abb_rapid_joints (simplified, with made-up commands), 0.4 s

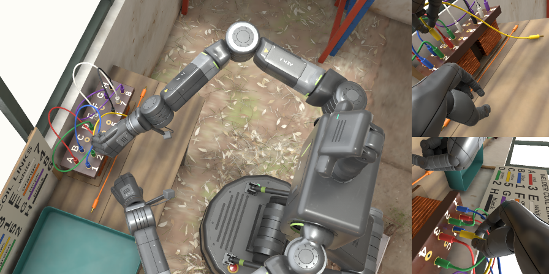R joints 98 15 -104 79 50 -27 -11, 656 69 201, 79 -3 -61, 4 100 0, 0, tips 15 37 125, 16 55 126, 6 44 66, -10 42 59, -21 41 53. L joints 81 51 -95 100 76 -30 20, 521 127 74, -1 -25 -97, -80 59 -14, 8, tips 15 -31 124, 16 -63 125, 7 -44 75, -10 -40 66, -21 -39 59. Torso joints 256. Base. Camera 341 439 1509, 1 -35 -94, -94 -32 10
T_ROB_R: MoveAbsJ [98.4,14.5,-103.8,79.0,49.6,-26.9,-10.6], v10, fine, tool0;
T_ROB_R: g_MoveTo 0.0;
T_ROB_R: Set_thumb [15.2,37.4,124.7];
T_ROB_R: Set_index [16.0,55.3,126.1];
T_ROB_R: Set_middle [6.3,44.1,65.7];
T_ROB_R: Set_ring [-9.8,41.6,59.1];
T_ROB_R: Set_little [-21.2,40.7,53.1];
T_ROB_L: MoveAbsJ [80.8,50.5,-94.9,100.2,75.7,-30.2,20.0], v10, fine, tool0;
T_ROB_L: g_MoveTo 7.9;
T_ROB_L: Set_thumb [15.1,-30.6,124.2];
T_ROB_L: Set_index [15.6,-63.1,125.2];
T_ROB_L: Set_middle [6.7,-43.9,74.7];
T_ROB_L: Set_ring [-9.7,-40.2,66.1];
T_ROB_L: Set_little [-21.1,-39.2,59.2];
Set_torso [255.6];
Set_base [0.0,0.0,0.0];

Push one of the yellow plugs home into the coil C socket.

T_ROB_R: MoveAbsJ [99.3,10.0,-108.8,67.0,63.3,-19.0,-21.8], v150, fine, tool0;
T_ROB_R: Set_thumb [15.4,44.1,122.6];
T_ROB_R: Set_index [17.1,48.3,123.9];
T_ROB_R: Set_middle [6.2,44.2,65.4];
T_ROB_R: Set_ring [-9.9,41.6,59.2];
T_ROB_R: Set_little [-20.9,40.7,53.1];
T_ROB_L: MoveAbsJ [80.9,50.6,-94.8,100.3,75.6,-30.3,20.2], v10, fine, tool0;
T_ROB_L: Set_thumb [15.0,-30.7,124.3];
T_ROB_L: Set_index [15.5,-63.5,125.2];
T_ROB_L: Set_middle [6.6,-43.8,74.8];
T_ROB_L: Set_ring [-9.8,-40.2,66.5];
T_ROB_L: Set_little [-20.9,-39.2,59.3];
Set_base [0.0,-0.1,0.0];
